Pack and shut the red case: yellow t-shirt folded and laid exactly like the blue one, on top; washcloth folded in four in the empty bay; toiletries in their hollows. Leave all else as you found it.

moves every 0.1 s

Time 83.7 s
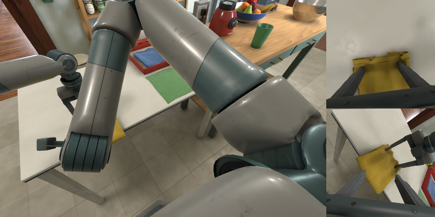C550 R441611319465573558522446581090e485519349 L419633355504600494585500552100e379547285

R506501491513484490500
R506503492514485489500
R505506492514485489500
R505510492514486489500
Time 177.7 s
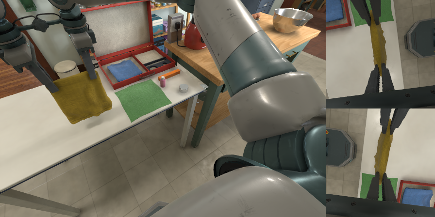C550 R431588369492600499446496584008e521516366 L402588351503600507553504415007e369514267

hold
hold
hold
hold
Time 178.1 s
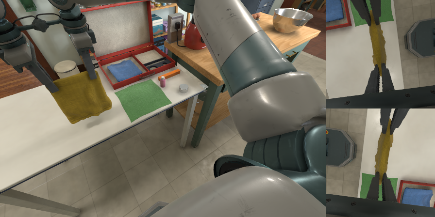C550 R431588369492600499446496584008e521516365 L402588351503600507553504415007e369514267

hold
hold
hold
hold
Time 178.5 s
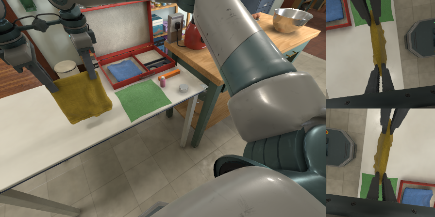C550 R431588369492600499446496584008e521516366 L402588351503600507553504416007e369514267

hold
hold
hold
hold
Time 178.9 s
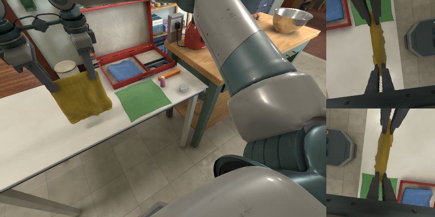C550 R431588369492600499446496584008e521516366 L402588351503600507553504416007e369514267

hold
hold
hold
hold
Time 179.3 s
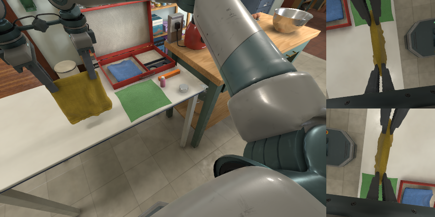C550 R431588369492600499446496584008e521516366 L402588351503600507553504416007e369514267

hold
hold
hold
R501498499 L500498499
R501493499e497494499 L500493499e501497503
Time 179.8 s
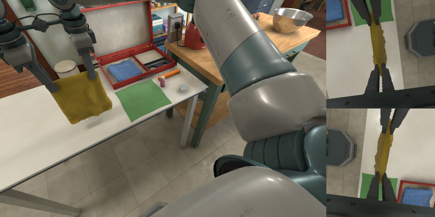C550 R431588369492600499446496584008e521516366 L402588351503600507553504416007e369514267

R501487499e497488499 L501487499e501491503
R501484499e497486499 L501484499e501488503
R501488498e496491500 Le501492503
hold
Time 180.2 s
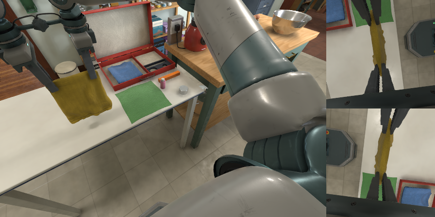C550 R431588369492600500446496584008e521515365 L402588351503600507553504416007e369514267

hold
hold
hold
hold
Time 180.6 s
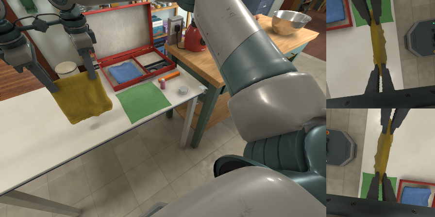C550 R431588369492600499446496584008e521515365 L402589351503600507553504416007e369514267

L501498498
hold
hold
hold
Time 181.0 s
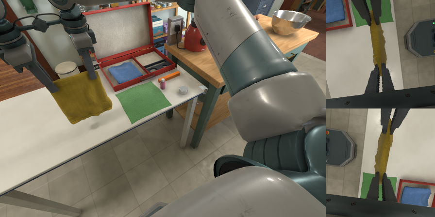C550 R431588369492600499446496584008e521515365 L402588351503600507553504416007e369514267

hold
B504496500
B511490500
B519483499
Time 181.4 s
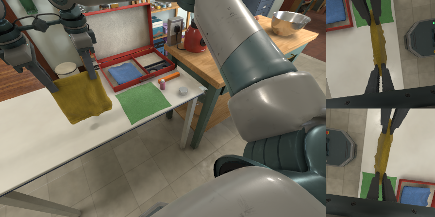C549 R431588370492600500446496584008e522515367 L402588351504600507553504416007e369514268

B527476499
B534470498
B539465498
B543461498
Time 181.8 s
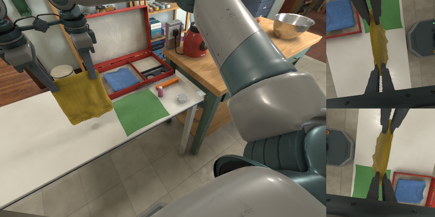C550 R431589370492600499446496584008e521515366 L402589351504600507553504415007e369514267

B547458498
B549456498
B549456498
B549456498
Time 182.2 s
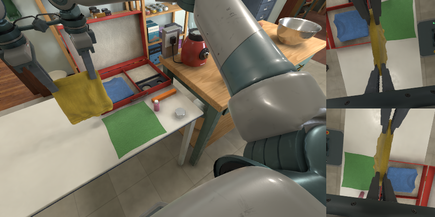C550 R431588369492600499446496584008e521515365 L402589351503600507553504416007e369514267

B547458498
B544461498
B539465498
B534470498
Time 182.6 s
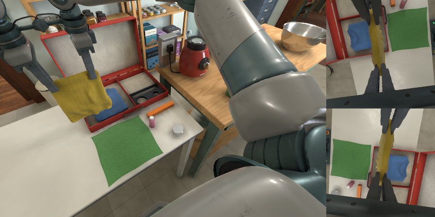C550 R431588369492600499446496584008e521515364 L402589350503600506553504416007e369514266

B527476499
B520482499
B512489499
hold
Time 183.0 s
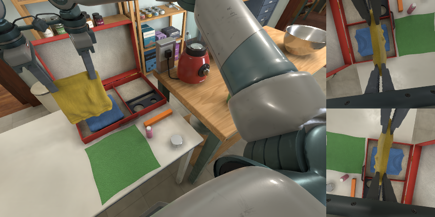C550 R431588368492600499446496584008e521515364 L402588350503600506553504416007e369514265

hold
B500500500
hold
hold
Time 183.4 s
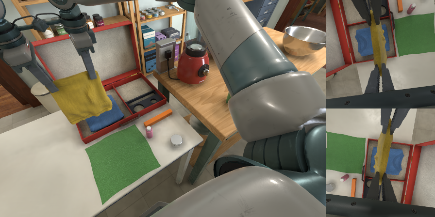C549 R431588369492600500446496584008e522515366 L402588351503600507553504416007e369514267

hold
hold
hold
hold
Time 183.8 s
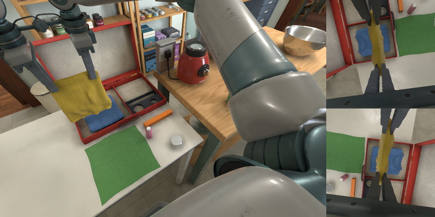C550 R431588369492600499446496584008e521515365 L402588351503600507553504416007e369514266

hold
hold
hold
hold
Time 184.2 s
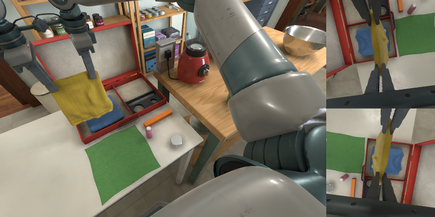C550 R431588369492600499446496584008e521515365 L402588351503600507553504416007e369514267

hold
hold
hold
hold
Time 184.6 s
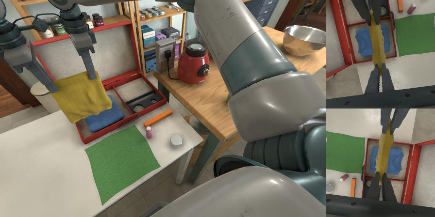C550 R431588369492600499446496584008e521515365 L402588351503600507553504416007e369514267

hold
hold
hold
hold
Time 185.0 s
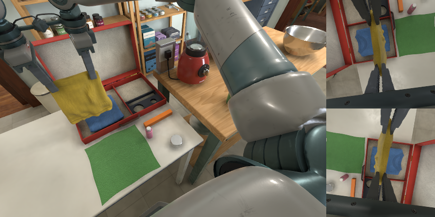C550 R431588369492600499446496584008e521515365 L402588351503600507553504416007e369514267

hold
hold
hold
hold
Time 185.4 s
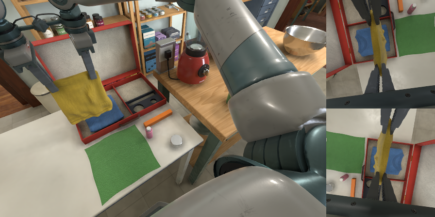C550 R431588369492600499446496584008e521515365 L402588351503600507553504416007e369514267

hold
hold
hold
hold
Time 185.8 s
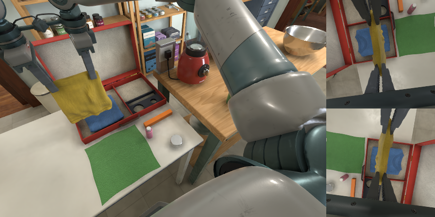C550 R431588369492600499446496584008e521515365 L402588351503600507553504416007e369514267

hold
hold
hold
hold
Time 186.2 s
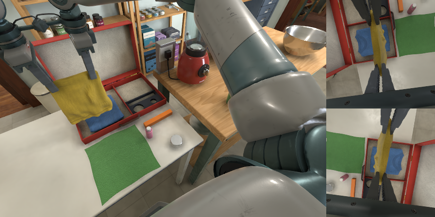C550 R431588369492600499446496584008e521515365 L402588351503600507553504416007e369514267

hold
hold
hold
R493499519501500501500 L493499519501500501500
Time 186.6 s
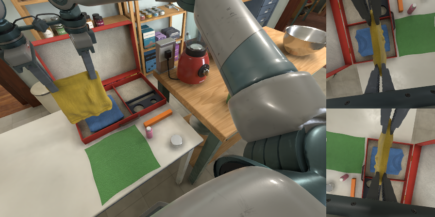C550 R431588369492600499446496584008e521515365 L402588351503600507553504416007e369514267

R485499539503500502500 L485499538503500502500
R479499553504500502500e476514497 L479499553504499502500e525514534
R478501558504500503500e473514496 L477500556504499503500
R479500554505499503500 L479500553505499503500
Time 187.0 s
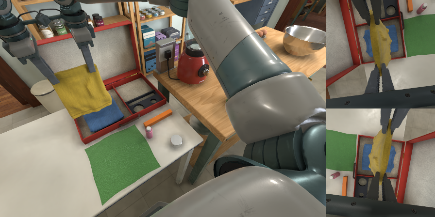C550 R425588383490599502446493584008e516518365 L397589364502600509554507416007e375517275

R481499549505499503500 L481499548506500504500
R483498544506499503500 L483499543506500504500
R485498540506500503500 L484498539506500504500
R486499535506500504500 L487499534505499503500
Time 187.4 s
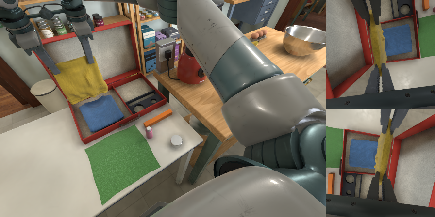C550 R420588396488599506446488583008e509522363 L392589378499599514553512416007e384522284

R488500531506500504500 L489499530505499503500
R491499525506500503500 L491499524505499503500
R493499519505500503500e488506496 L493500519506499504500
R495499513505500503500e494504498 L495500513506500504500
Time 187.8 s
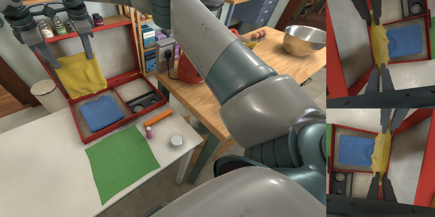C550 R416589407484598512446481582008e505524362 L388589388496598519554519418007e390525289

R497501508505499503500e499502500 L496501508505500503500
R499507503504499503500 L499507503504500502500
R502514499503500502500 L501514499e496505497
R503521496502500502500 L503521495502500501500
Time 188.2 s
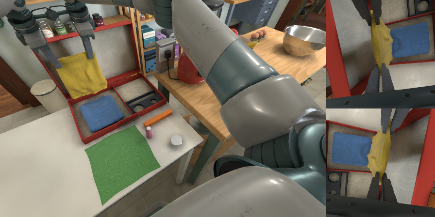C550 R415591409481597516446476581008e507525363 L387591391493597524553524419007e388526288

R505525493502500501500 L505524492502500501500
R506522490502500501500 L506522489502500501500
R508517488502500501500 L508518487503500501500
R509512485502500502500 L509512485503500502500
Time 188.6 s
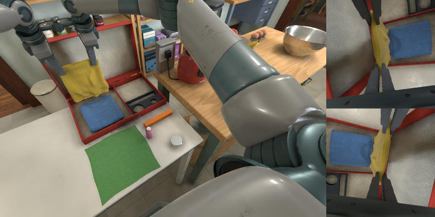C550 R417598407480596519447473580008e511527365 L388598388491596526553527420007e384526285

R511510483503500502500 L511510483503500502500
R512508482503500502500 L511508482
R512509482503500502500e516497504 L512509482502500501500
R512510482503500502500 L511510482503500502500
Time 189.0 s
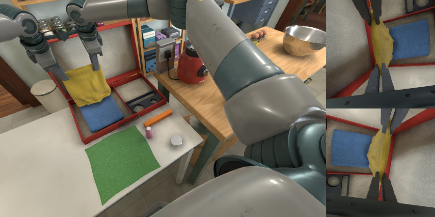C550 R420602402478595522448469579008e518526367 L391602383489595529552530420007e379525281

R511512483503500502500 L512512483504500502500e491497491
R511513483503500503500 L511514483504500503500
R510515483504500503500 L511515484504500503500
R511516484504500503500 L511516484504500503500
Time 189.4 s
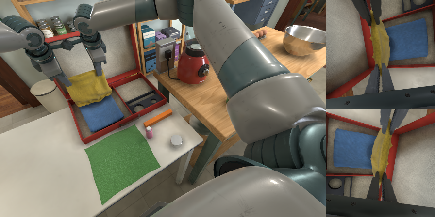C550 R424606397475593526449465578008e523525369 L395606379487593533552535422007e376523278

R510516484504499503500 L510516485504500502500
R508512488 L507512488
hold
L502502496501500500500
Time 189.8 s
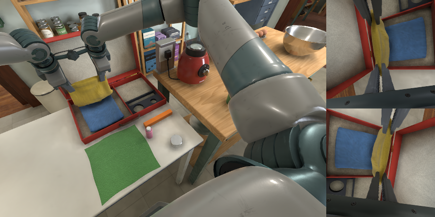C550 R426610394473592529449461577008e527526370 L397610375485592536551539423007e374523276

R500500498500500500500 L501500498
hold
hold
hold
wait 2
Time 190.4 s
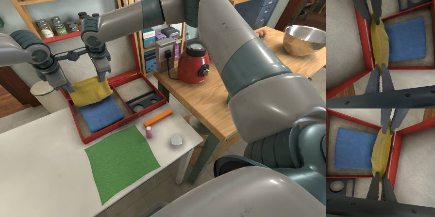C550 R426610394473592529449461577008e527526370 L397611375485592536551539423007e373523276

R505506493503500501500 L504505493503500502500
R509513488505500503500 L508512487505500504500
R512519482506500504500 L511518482507500505500e497502498
R513520481507500505500 L513521480507500505500e497503498
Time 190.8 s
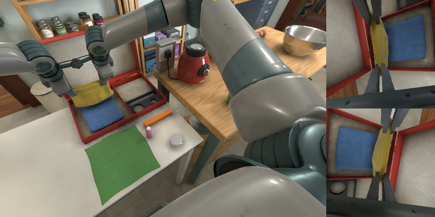C550 R428615390470590533450456575008e529527370 L400614371481589541549545425007e373523275

R513521480507500505500 L513522480507500504500
R513522480507500505500e506511503 L513523480506500504500
R513523480507500505500e504514503 L513523481507500504500
R512523481507500505500e506517504 L513523481507500505500
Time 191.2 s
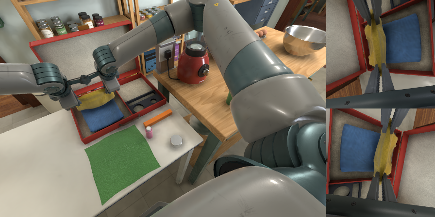C550 R432622384466585540453448571008e532530371 L403622366477585547547552429007e371525274

R513523480506500505500 L513522481507500505500
R512523481506500504500 L513523481507500505500
R512522481507500504500 L512523482507500505500
R511522482507500505500 L512522482507500505500
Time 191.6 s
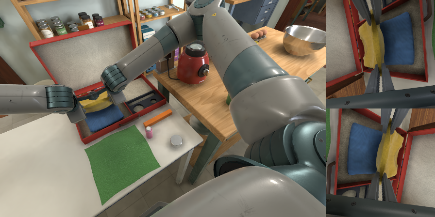C550 R436629379462580546455440567008e534537373 L407630360473580553544560433007e370531275

R511521483508500505500 L511521483508500505500
R511521483508500505500 L511521483508500505500
R511520483508500505500 L511520484508500505500
R510519484508500506500 L511520484508500505500e505528508
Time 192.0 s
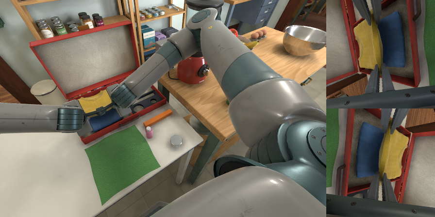C550 R439636374458574553459433561008e534546373 L410636355469574560541567438007e371540277

R510519485508500506500 L510518485508500505500
R509517486508500506500e498529499 L509517486508500505500
R507512489 L507512489506500504500
hold
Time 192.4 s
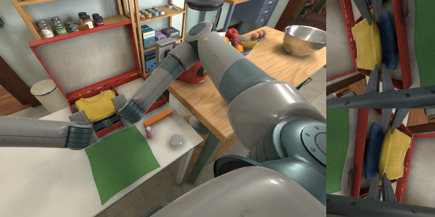C550 R442641370454567558463426556008e534555373 L413642351465567565537574444007e372547279

hold
hold
R500500499
hold
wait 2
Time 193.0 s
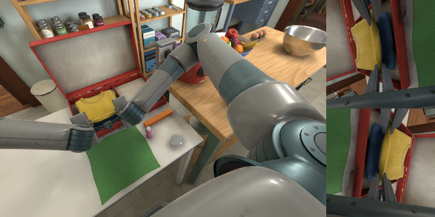C550 R442642370453567558463426556008e534556373 L413642351465567566537574444007e373549279

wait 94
R501499498501500501500 L501499498501500500500
R502499496502500501508 L502499497502500501509
R502498496
L501498498
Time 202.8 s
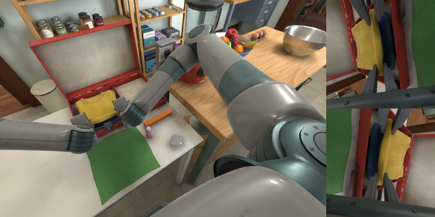C550 R442642369453566559464425555016e534557373 L413642350465566566537575445016e373549280

R500498499501500500497
hold
R500499499500500500500
hold
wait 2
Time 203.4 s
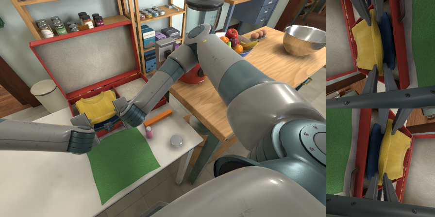C550 R442642369453566559464425555013e534557373 L414642350464565567536576445016e373549280

R501498499500500500503
hold
hold
R500499499500500500497
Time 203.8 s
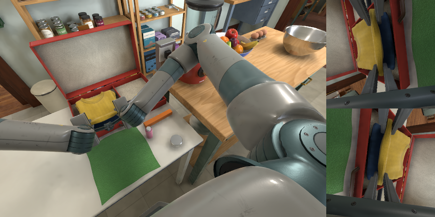C550 R442642369453566559464425555016e534557373 L413642350464565567536576445016e373549280

hold
hold
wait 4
R500499499500500500503
hold
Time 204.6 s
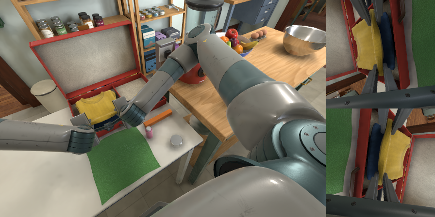C550 R442642369453566559464425555017e534557373 L413642350464565567536576445016e373549280

hold
R500499499500500500497
hold
hold
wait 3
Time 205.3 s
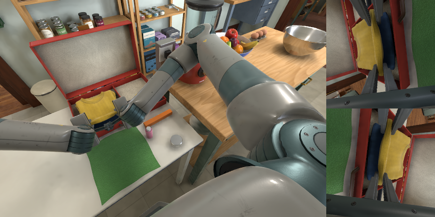C550 R442642369453566559464425555014e534557373 L413642350464565567536576445016e373549280

R501499499501500500503
hold
R501499499500500500497
R500499499
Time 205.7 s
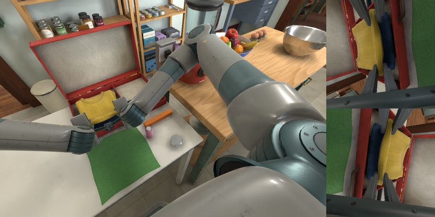C550 R442642369453565559464425555014e534557373 L413642350464565567536576445016e373549280

hold
hold
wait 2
R500499499501500500503
hold
